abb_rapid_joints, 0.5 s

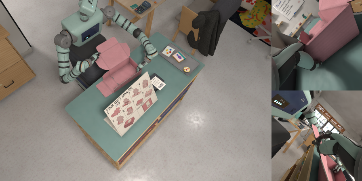R joints 35 34 6 133 141 -109 12, 342 -113 948, -13 49 -86, -5 87 50, 0, tips 27 66 80, 24 92 102, 4 34 54. L joints 69 36 -27 65 124 -102 -29, 610 118 835, -4 -15 -99, 0 99 -15, 4, tips 13 -36 103, 18 -52 104, 4 -54 103. Torso joints 152. Base. Camera 1184 -609 2239, -29 36 -89, 71 70 5
T_ROB_R: MoveAbsJ [34.6,33.5,5.7,133.3,141.2,-109.5,12.1], vmax, fine, tool0;
T_ROB_R: g_MoveTo 0.0;
T_ROB_R: Set_thumb [27.5,65.6,79.7];
T_ROB_R: Set_index [23.9,92.2,101.6];
T_ROB_R: Set_middle [4.3,34.1,53.9];
T_ROB_L: MoveAbsJ [68.9,35.6,-27.2,65.0,124.1,-102.1,-28.8], vmax, fine, tool0;
T_ROB_L: g_MoveTo 3.9;
T_ROB_L: Set_thumb [12.8,-36.1,102.8];
T_ROB_L: Set_index [17.8,-51.6,104.2];
T_ROB_L: Set_middle [4.2,-53.5,103.5];
Set_torso [152.2];
Set_base [0.0,0.0,0.0];

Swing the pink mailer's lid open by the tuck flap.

T_ROB_R: MoveAbsJ [46.8,36.0,5.4,124.8,140.7,-107.9,15.6], vmax, fine, tool0;
T_ROB_R: Set_thumb [27.5,65.5,79.7];
T_ROB_R: Set_index [24.4,91.6,102.2];
T_ROB_R: Set_middle [4.4,33.5,54.2];
T_ROB_L: MoveAbsJ [68.7,35.4,-27.1,64.5,124.1,-102.0,-29.2], vmax, fine, tool0;
T_ROB_L: g_MoveTo 0.2;
T_ROB_L: Set_thumb [18.8,-60.1,89.8];
T_ROB_L: Set_index [16.8,-35.6,97.2];
T_ROB_L: Set_middle [4.2,-47.2,100.6];
Set_base [-0.1,0.0,0.0];
